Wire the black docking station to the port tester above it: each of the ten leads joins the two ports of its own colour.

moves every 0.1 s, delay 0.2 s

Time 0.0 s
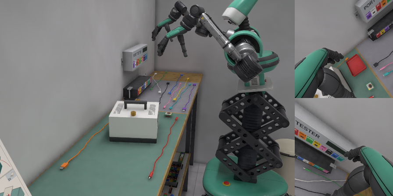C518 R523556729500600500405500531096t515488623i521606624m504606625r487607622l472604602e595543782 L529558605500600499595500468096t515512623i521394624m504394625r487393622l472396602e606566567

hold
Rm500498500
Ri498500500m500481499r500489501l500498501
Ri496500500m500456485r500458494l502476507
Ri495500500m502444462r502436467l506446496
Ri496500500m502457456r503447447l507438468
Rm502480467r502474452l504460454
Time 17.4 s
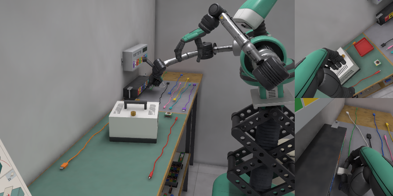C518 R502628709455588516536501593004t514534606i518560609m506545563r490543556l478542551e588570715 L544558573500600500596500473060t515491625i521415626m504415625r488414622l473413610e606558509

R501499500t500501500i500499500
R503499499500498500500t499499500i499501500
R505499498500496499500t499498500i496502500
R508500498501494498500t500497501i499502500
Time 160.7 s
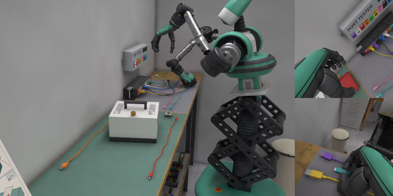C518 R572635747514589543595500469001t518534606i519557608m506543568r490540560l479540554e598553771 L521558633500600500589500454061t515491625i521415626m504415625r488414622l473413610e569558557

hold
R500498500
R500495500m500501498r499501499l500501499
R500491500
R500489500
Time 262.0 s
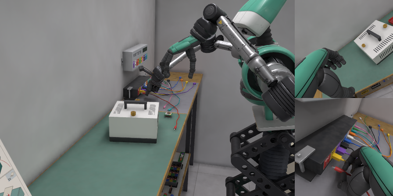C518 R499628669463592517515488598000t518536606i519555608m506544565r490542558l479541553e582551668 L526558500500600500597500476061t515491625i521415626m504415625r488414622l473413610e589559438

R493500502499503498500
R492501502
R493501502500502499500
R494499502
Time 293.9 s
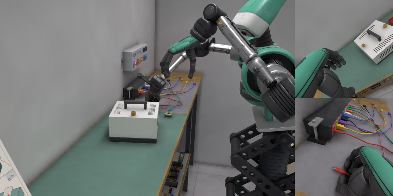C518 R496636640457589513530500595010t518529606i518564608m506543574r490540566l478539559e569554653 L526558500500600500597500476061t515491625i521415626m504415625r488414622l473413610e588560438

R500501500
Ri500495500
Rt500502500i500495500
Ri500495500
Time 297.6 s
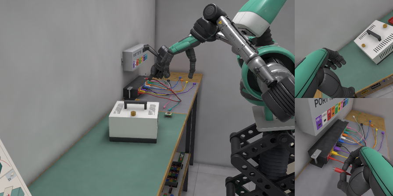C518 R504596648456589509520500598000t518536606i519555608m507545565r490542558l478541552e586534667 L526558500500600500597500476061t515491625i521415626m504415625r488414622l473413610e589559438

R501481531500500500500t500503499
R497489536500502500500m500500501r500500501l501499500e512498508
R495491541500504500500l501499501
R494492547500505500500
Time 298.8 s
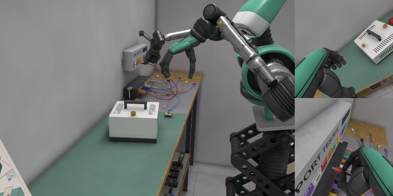C518 R496589686457589512527500596000t518536606i519555608m507545564r490542557l478541552e593536673 L525558500500600500597500476061t515491625i521415626m504415625r488414622l473413610e589559438

Rm500500501r500500501l500500501
hold
Rt500503499l501499501
hold
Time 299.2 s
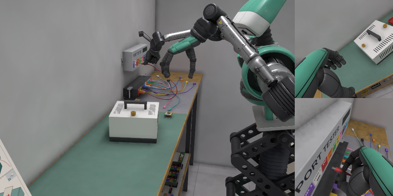C518 R496589686457589512527500596000t519535606i519555608m507545564r490543557l478542552e593536673 L526558500500600500597500476061t515491625i521415626m504415625r488414622l473413610e589559438

R497500501500499499500
R494500503499498498500
R492501503499497498500
R492501503499497498500
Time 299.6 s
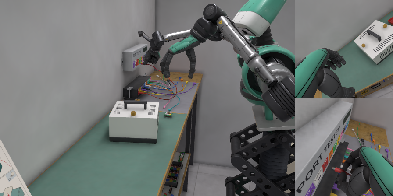C518 R495589686458590511525500597000t518535606i519555608m507545564r490542557l479541552e592536673 L526558500500600500597500476061t515491625i521415626m504415625r488414622l473413610e589559438

R493500502500498498500
R495499502
R496499501500499500500
R496500501
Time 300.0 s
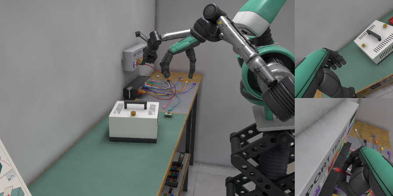C518 R492589687460591509523500597000t518535606i519555608m507545564r490542557l479541552e590537671 L526558500500600500597500476061t515491625i521415626m504415625r488414622l473413610e589559438

hold
Rt501504498i501496497
Ri501495497
Rt501505498i501494496m500500499r500500499l500501499
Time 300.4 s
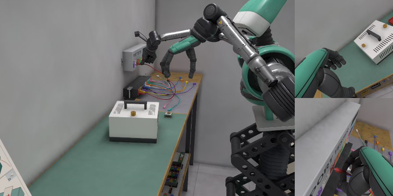C518 R491589687459591509522500598000t518536606i519555608m507545564r490542557l479541552e589537671 L526558500500600500597500476061t515491625i521415626m504415625r488414622l473413610e589559438

Rt501508497i501491495l500500499
R497499500500501500500t503515492i503486490m500500501r500500501l500500501
R495499500t504522486i505479484m500500501r500500501l500500501
R494500501500502500500t504523485i505479483m499500500r500501500l500501500
R493500501500502500500i506478482m500500499r500501498
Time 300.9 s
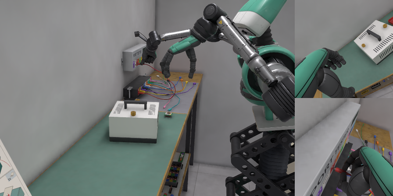C518 R491589687460591509523500597000t518536606i519555608m507545564r490542557l478541552e588537670 L526558500500600500597500476061t515491625i521415626m504415625r488414622l473413610e589559438

R492500501500502500500t504523485l500500499
R491500501m500500499
Rl500500499
hold
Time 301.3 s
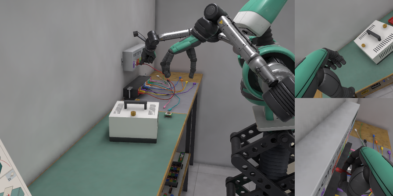C518 R490589688460591510526500597000t516537606i519555608m507545564r490543556l478542552e586538669 L526558500500600500597500476061t515491625i521415626m504415625r488414622l473413610e589559438

hold
R497499501t503512493i503487492
R499499500t500499500i500499500
R499500500i500501500
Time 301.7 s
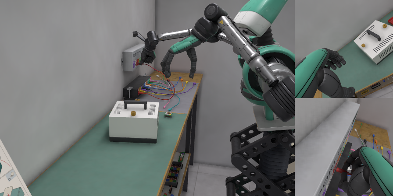C518 R490589688460591510525501597000t516537606i519555608m506545563r490543556l478542551e587537669 L526558500500600500597500476061t515491625i521415626m504415625r488414622l473413610e589559438

R499500500t500498500i500502500
R501502500501500503500t500498500i500502500
R505503499502500506500t500497501i499503500
R509505499503500511500t501495500i499506499m500499504r500498504l500499501
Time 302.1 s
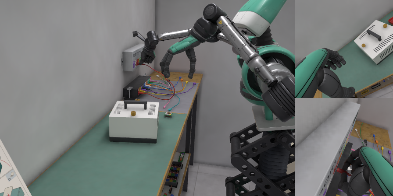C518 R490589687458590510525500597001t516535606i519557609m506545563r490543556l478542551e587537670 L525558500500600500597500476061t515491625i521415626m504415625r488414622l473413610e589559438

R511506498503500514500t501496500m500498507r500499503l501497503
R509506498503499512500i500503499m500498508r500498507l501498506e517500512
R506504498502499509500t501500500m500500506l501499504
R503502498t501501500m500500502r500500504
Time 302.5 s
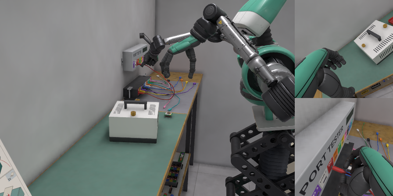C518 R493591687444582514525500597007t517530606i518562608m506543569r490542560l478540554e595538675 L526558501500600500597500476061t515491625i521415626m504415625r488414622l473413610e589559438

Rm500500502r500500502l500500502
Rm500500502r500500502
hold
Rm500501502r500500502l500500502
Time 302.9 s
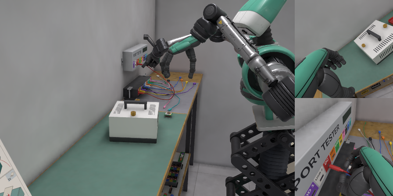C518 R493592687441579514524500597006t518531606i518562608m506543572r490541564l478540557e596538676 L526558500500600500597500476061t515491625i521415626m504415625r488414622l473413610e589559438

Rr500499501
Rl501500501
Rl501500501
hold
R500498500500502497500t500504500i500495500
R498495500498504491500
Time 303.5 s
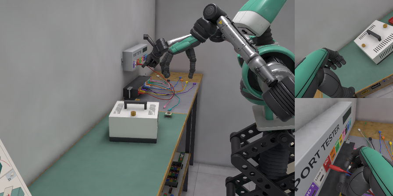C518 R493592687441579514524500597006t518531606i518562608m506544574r490540566l479539559e596538676 L526558500500600500597500476061t515491625i521415626m504415625r488414622l473413610e589559438

R498494499497504489500t500504500
Ri501495500
Rt500502500i501495500
Ri501495500
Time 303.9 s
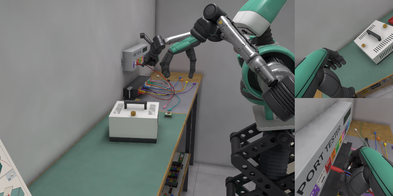C518 R493590686450585515528500596001t518535606i518558608m506544574r490540566l479539560e592537673 L526558500500600500597500476061t515491625i521415626m504415625r488414622l473413610e589559438

R500499500500499498500t500502500i500495499
R499498501499498496500t500502498i500496497
R497497501498497495500t501512493i502487492m500500497r500501498l500500498
R496497502499498496500t503521486i505480485r500500497
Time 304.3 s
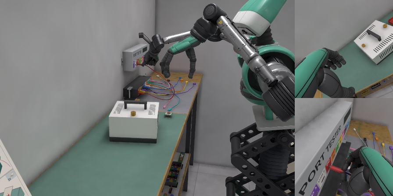C518 R493590686452587514528500596000t518536606i519554608m506544574r490540566l479539560e591537673 L526558501500600499597500476061t515491625i521415626m504415625r488414622l473413610e589559438

R495498501t504523485i505479484m500500497l501500497
R492499501500501499500i505479483m500500497r500500497
R490499501499502500500m500500497r500500497l501501498
R488499501500502501500i505478483m500500497l500500498
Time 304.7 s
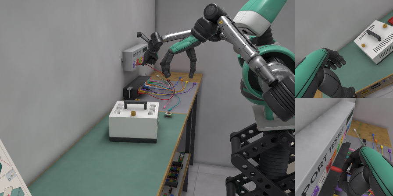C518 R493590687456589512526500597000t517538606i519553608m506544571r490540563l479539557e590537671 L526558501500600500597500476061t515491625i521415626m504415625r488414622l473413610e589559438

R487499501500502501500t505522484m500500497r500500497l500500498
R488500501500502500500
R488499501m500500497r500501497l500501498
hold
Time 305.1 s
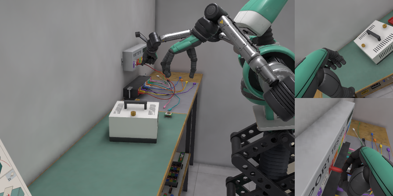C518 R492590687457589513530500595000t516538606i519553608m507544567r490540560l479540555e588537670 L526558500500600500597500476061t515491625i521415626m504415625r488414622l473413610e589559438

R488500501500500501500m500500497l500501498
Rm500501498r499501498l500501498
hold
hold
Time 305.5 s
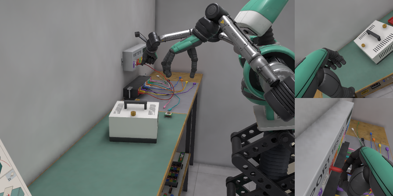C518 R492590687457589514531500595000t516538606i519553608m507544564r491541558l479541553e587537669 L527558500500600500597500476061t515491625i521415626m504415625r488414622l473413610e589559438

R494500501t505520486i505480485r500501500
R500500500t503510494i502492493m500500503r500500503l500500502
R501500500t501497499i499506498m500497506r500499508l501498504
Rt501491502i498512500m500499506l501498505
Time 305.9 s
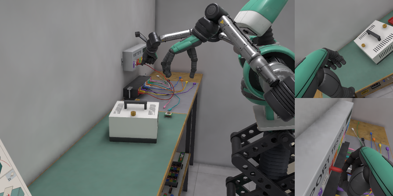C518 R492590687456589513530501595000t516538606i519553608m507545564r490542557l478542552e588537670 L526558500500600500597500476061t515491625i521415626m504415625r488414622l473413610e589559438

Rt501489503i498512501l500499503
R500499500t501491502m500500503r500500502l500500502
R501496500t500497500i499502501m500500505r500500502l500500502
R502493500t500501499i500499500
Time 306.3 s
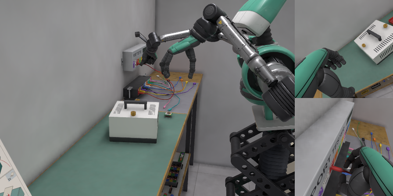C518 R492589687457589513530500595010t517529607i517565608m507543570r490541564l478540556e588537670 L526558500500600500597500476061t515491625i521415626m504415625r488414622l473413610e589559438

R504488499l500500502
R507484498
R508485498
R506490498l501499501
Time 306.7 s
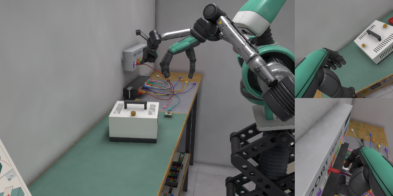C518 R494585687457589513530500595009t518530606i518564608m507543574r490540566l478540559e590535671 L526558500500600500597500476061t515491625i521415626m504415625r488414622l473413610e589559438

R503495499
hold
hold
hold
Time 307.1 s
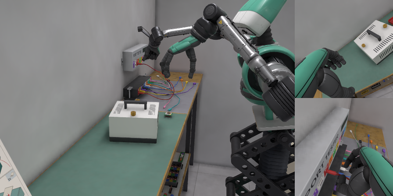C518 R495582686457589513530500595009t517530606i518564608m507543574r490540566l479539560e592534672 L526558500500600500597500476061t515491625i521415626m504415625r488414622l473413610e589559438

R505497499t500497500i500502500
R512493499500501500500
R523493504500503500500
R532497512500506500500
R538507522500510500500e524502515
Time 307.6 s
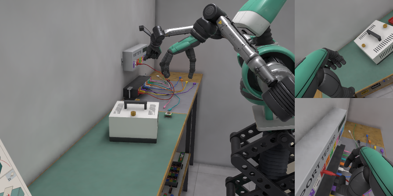C518 R500580686457589514532500595012t517527606i518566608m507543574r490540566l479539560e596533674 L525558500500600500597500476061t515491625i521415626m504415625r488414622l473413610e589559438

R539515529500513500500
R538519533500514499500
R537520534500515499500
R537520534500515499500
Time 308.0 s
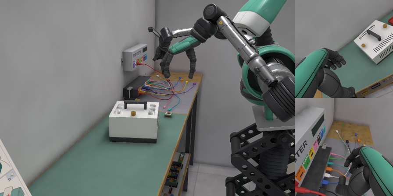C518 R516585698460589521547500588012t517527606i518566608m507543574r490540566l479539560e606536681 L526558500500600500597500476061t515491625i521415626m504415625r488414622l473413610e589559438

R538521533500514500500
R538520533500515500500e524520512
R537520533500516500500
R537521534500517499500
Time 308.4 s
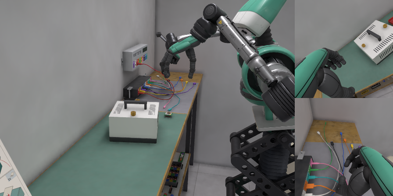C518 R532594712465589529565501576012t517527606i518566608m507543574r490540566l479539560e616543686 L526558500500600500597500476061t515491625i521415626m504415625r488414622l473413610e589559438

R536520533500517500500
R535520531500518500500
R533519529500518500500
R530518526500518499500
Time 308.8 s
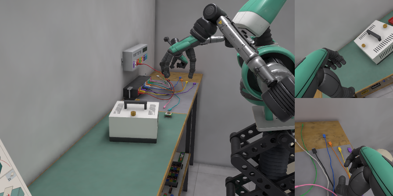C518 R548602726473589537582501558012t517527606i518566608m507543574r490540566l479539560e623549688 L526558500500600500597500476061t515491625i521415626m504415625r488414622l473413610e589559438

R528516524500518499500
R525515522500519500500
R522514521500519500500
R520513519500518500500
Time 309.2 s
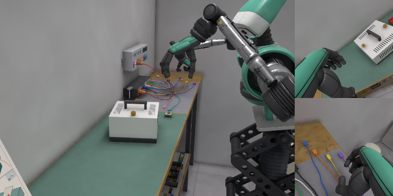C518 R560610736484589542594500534012t517527606i518566608m507543574r490540566l479539560e624552689 L526558500500600500597500476061t515491625i521415626m504415625r488414622l473413610e589559438

R518512517500518500500
R517511515500518500500
R516511515500519500500
R517511515500519500500
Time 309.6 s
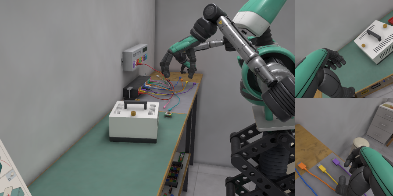C518 R569615744496589545600500508012t517527606i518566608m507543574r490540566l479539560e619553688 L526558500500600500597500476061t515491625i521415626m504415625r488414622l473413610e589559438

R516513516500518500500
R513517515500517500500
R509521514501515500500
R504519509501509500500
